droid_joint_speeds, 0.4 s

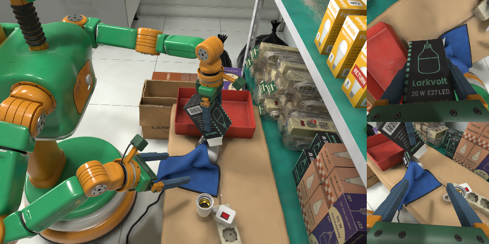R joints -16 59 14 136 72 -53 173, 380 -159 484, 63 54 -56, 65 -76 0, 80. L joints 85 -5 -56 39 58 -99 -166, 483 24 482, 13 -6 -99, -41 -91 0, 67. Torso joints 308. Camera 414 -569 1076, -2 70 -72, 100 5 2

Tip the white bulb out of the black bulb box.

[0.00, 0.00, 0.00, 0.00, 0.00, 0.00, 0.00, 0.00, -0.04, 0.19, 0.06, 0.49, 0.04, -0.17, 0.21, 0.19, 0.000]
